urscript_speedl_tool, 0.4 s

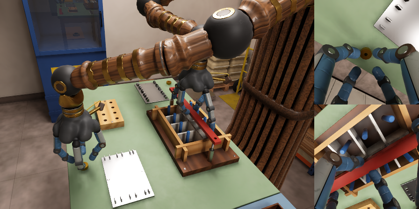R 157 493 753, 0 100 1, -85 1 -53, 20, tips 0 -20 176, 116 0 177, 0 19 176, -115 0 177. L -221 569 554, 1 100 0, 97 -1 23, 41, tips 0 30 179, 31 0 179, 0 -31 179, -31 0 179. Base. Camera 1475, 3 53 84, 100 -5 0

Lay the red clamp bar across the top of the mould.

speedl(in_tool([-0.001, 0.003, 0.004, 0.01, 0.03, 0.00]), a=5) # right
rq_move(248) # right
set_thumb([0.000, 0.000, 0.000]) # right
set_index([0.000, 0.000, 0.000]) # right
set_middle([0.000, 0.000, 0.000]) # right
set_ring([0.000, 0.000, 0.000]) # right
speedl(in_tool([0.000, 0.000, 0.000, 0.00, 0.00, 0.00]), a=5) # left
rq_move(201) # left
set_thumb([0.000, 0.000, 0.000]) # left
set_index([0.000, 0.000, 0.000]) # left
set_middle([0.000, 0.000, 0.000]) # left
set_ring([0.000, 0.000, 0.000]) # left
set_base([0.000, 0.000, 0.000])
